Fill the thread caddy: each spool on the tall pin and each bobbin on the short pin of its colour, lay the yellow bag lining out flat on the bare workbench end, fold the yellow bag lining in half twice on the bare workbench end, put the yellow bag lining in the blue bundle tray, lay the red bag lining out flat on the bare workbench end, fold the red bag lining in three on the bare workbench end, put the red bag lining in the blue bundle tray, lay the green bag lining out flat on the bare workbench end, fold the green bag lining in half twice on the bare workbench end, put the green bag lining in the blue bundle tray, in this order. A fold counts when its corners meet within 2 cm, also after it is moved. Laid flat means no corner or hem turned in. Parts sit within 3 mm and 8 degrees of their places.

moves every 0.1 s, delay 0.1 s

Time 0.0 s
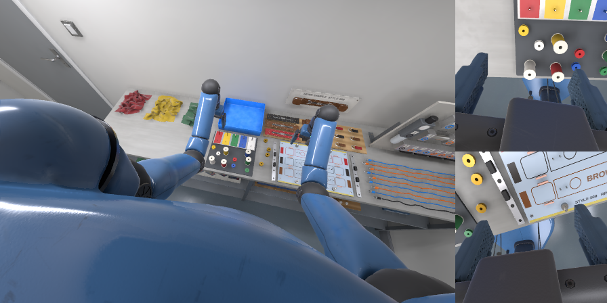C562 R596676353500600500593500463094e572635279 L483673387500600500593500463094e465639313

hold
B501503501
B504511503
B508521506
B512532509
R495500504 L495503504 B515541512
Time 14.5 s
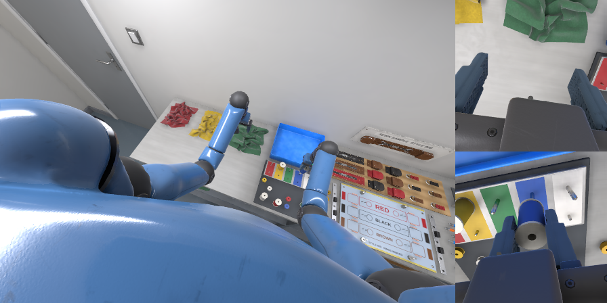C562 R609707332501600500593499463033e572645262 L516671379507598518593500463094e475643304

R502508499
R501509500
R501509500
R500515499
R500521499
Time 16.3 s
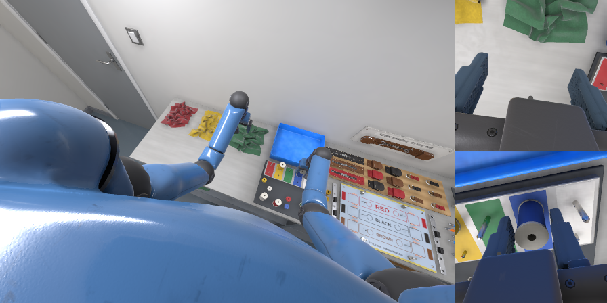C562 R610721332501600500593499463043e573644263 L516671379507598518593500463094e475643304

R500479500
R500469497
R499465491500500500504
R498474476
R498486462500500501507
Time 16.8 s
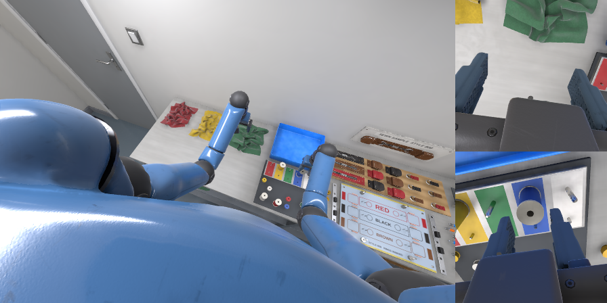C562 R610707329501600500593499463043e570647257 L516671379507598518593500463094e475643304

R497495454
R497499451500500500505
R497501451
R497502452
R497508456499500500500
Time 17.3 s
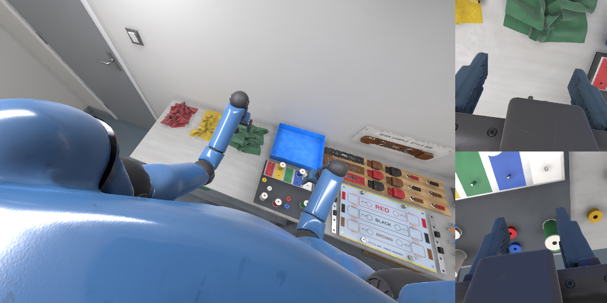C562 R608705304500600501593500463055e561653236 L516671379507598518593500463094e475643304

R497515461
R498517471
R499515483
R500509493
hold
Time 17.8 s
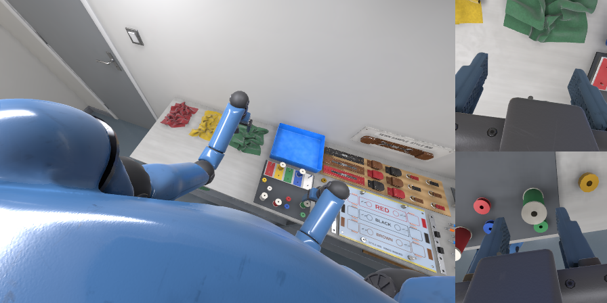C562 R607712288500600500593500463055e554653227 L516671379507598518593500463094e475643304

hold
hold
R500507499
R500515498
R500519498
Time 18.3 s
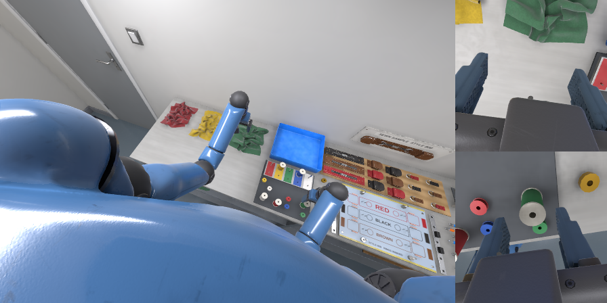C562 R607715288500600500593500463055e554653227 L516671379507598518593500463094e475643304

R501520499
R501518500
R500514500
R499508500
hold
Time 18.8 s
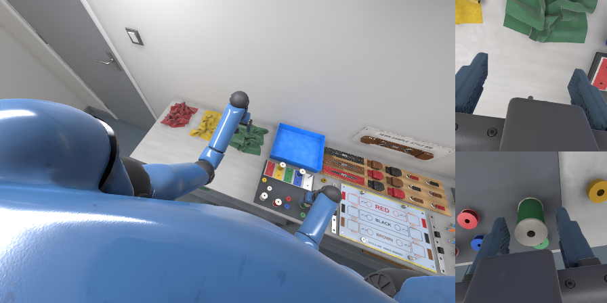C562 R607724287500600500593500463055e555653228 L516671379507598518593500463094e475643304

hold
R500499499500500500463
hold
R500500500
hold
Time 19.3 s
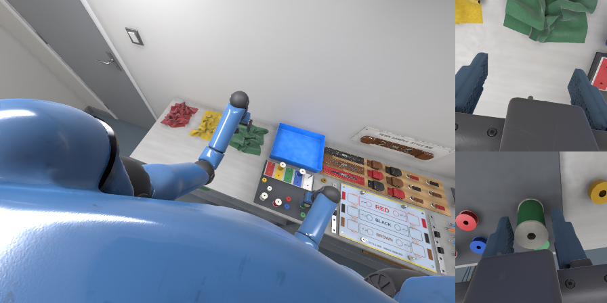C562 R607725287500600500593500463031e555653228 L516671379507598518593500463094e475643304

hold
hold
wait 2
R500490501
R499478503
R497469509
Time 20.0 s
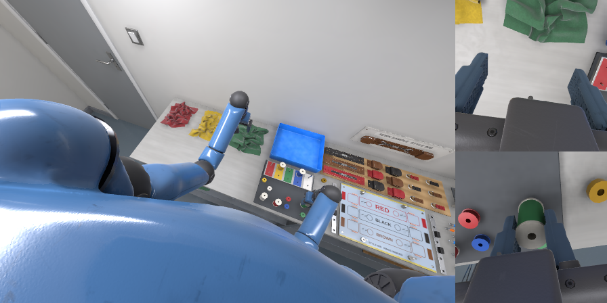C562 R607718288500600500593499463031e555653228 L516671379507598518593500463094e475643304

R495465518
R493471530
R492482540
R490492545
R489497548
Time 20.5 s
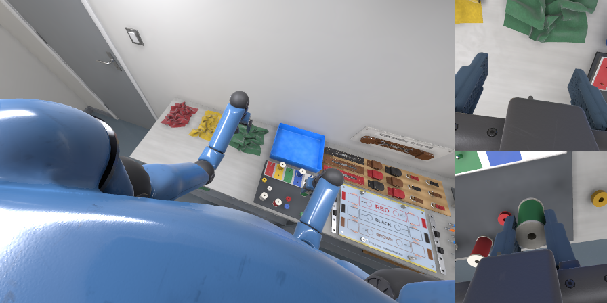C562 R603708305501600499593499463031e561652238 L516671379507598519593500463094e475643304

R489499548
R489500547
R489500546
R490499544
R492499534
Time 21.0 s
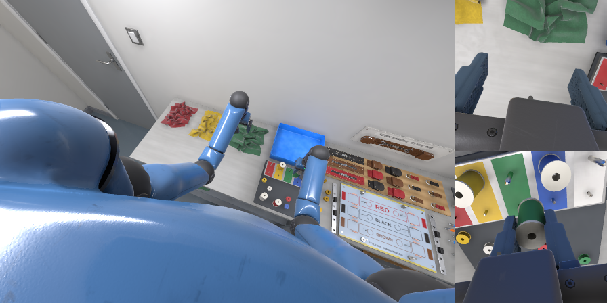C562 R597708333501600499593499463031e567647258 L516671379507598518593500463094e475643304

R495499523
R497499511
hold
hold
hold
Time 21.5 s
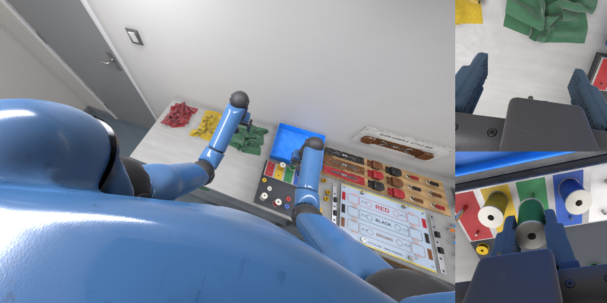C562 R596707337500600500593500463031e567645263 L516671379507598518593500463094e475643304

R500500500
hold
R501502500
R502505500
R502508499
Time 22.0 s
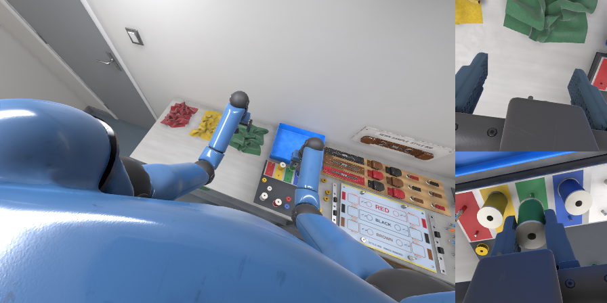C562 R596709337500600500593500463031e568645263 L516671379507598518593500463094e475643304

R501509499
R500513499
R500518500
R500521500
R500520500
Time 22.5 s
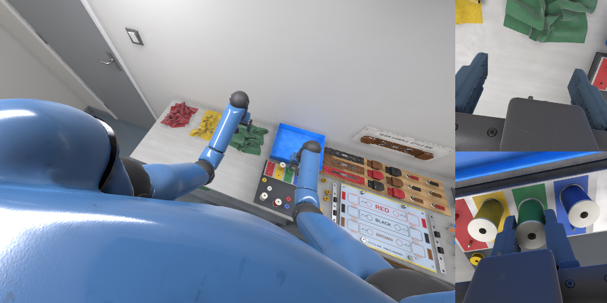C562 R596717337500600500593500463031e568644264 L516671379507598518593500463094e475643304

R500515500
hold
hold
R500500500500500500511
hold
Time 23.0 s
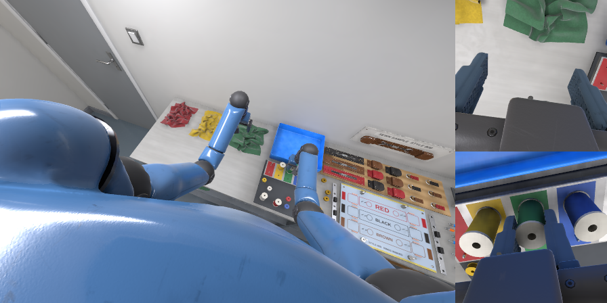C562 R596721337500600500593500463031e569644265 L516671379507598518593500463094e475643304

hold
hold
R500498499
R500490499
R500479500
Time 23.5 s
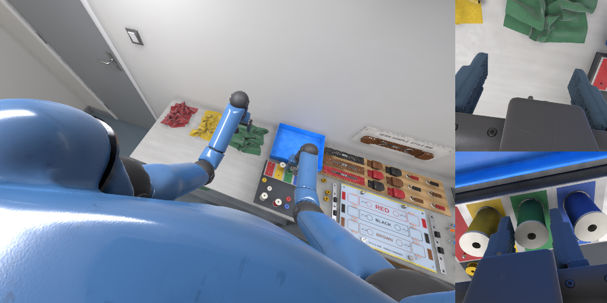C562 R596718337500600500593500463042e568644264 L516671379507598518593500463094e475643304

R500468500
R497463496500500500503
R489474482
R480488467500500500506
R476497459
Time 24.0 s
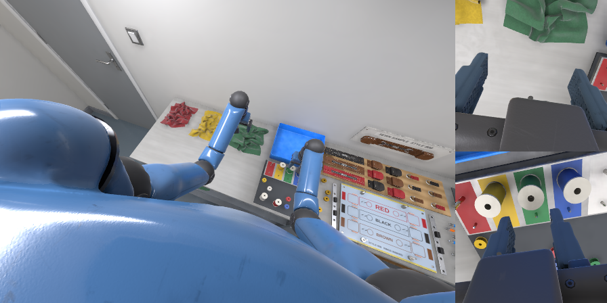C562 R592705330501600500593500463048e564648254 L516671379507598518593500463094e475643303

R475499457500500500503
R474500456
R474501457499500500504
R475501458
R476502459
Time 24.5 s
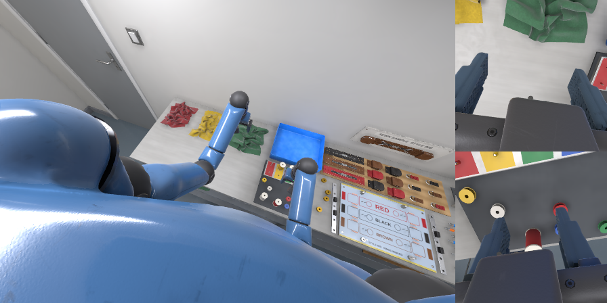C562 R578705307501600500593499463055e555653230 L516671379507598518593500463094e475643304

R477508461
R479515465
R485517474
R491515485
R496509494
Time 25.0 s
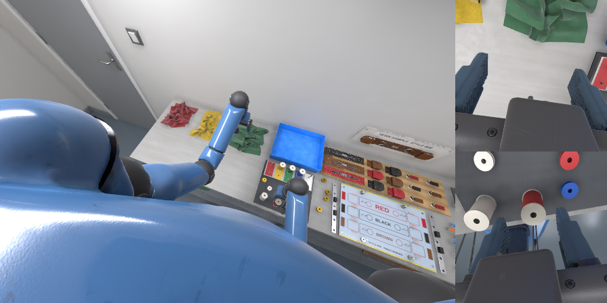C562 R568712291501600500593499463055e551652213 L517671379507598519593500463094e475643304

hold
hold
hold
R501507499
R502515498
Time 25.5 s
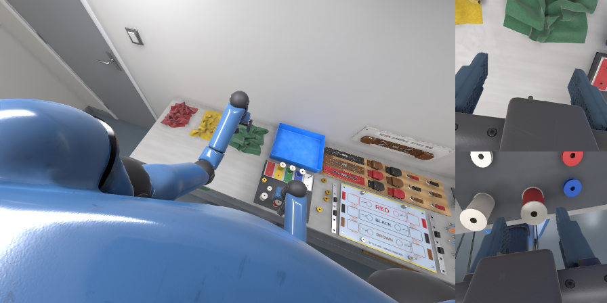C562 R568714290501600500593499463055e551652212 L516671379507598518593500463094e475643304

R502519498
R501519499
R501517500
R500514500
R500508500
